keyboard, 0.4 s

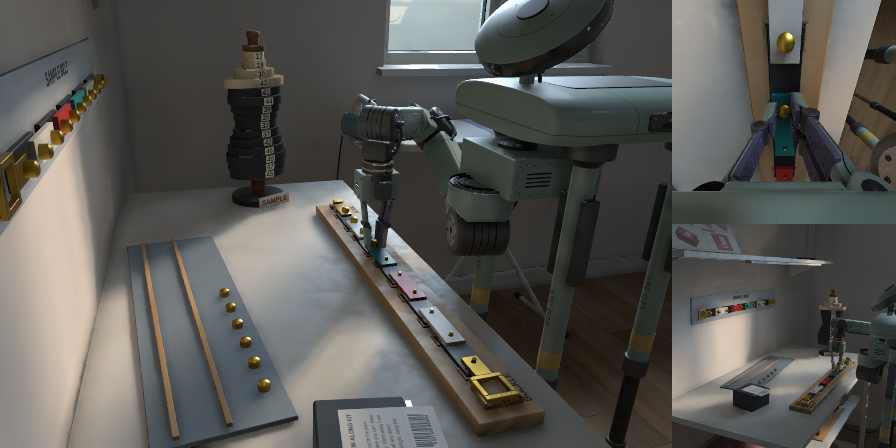R 91 457 1088, 0 100 0, 96 0 28, 16. Base. Camera 514, 1 37 93, 100 -2 0

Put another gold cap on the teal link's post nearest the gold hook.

> z11
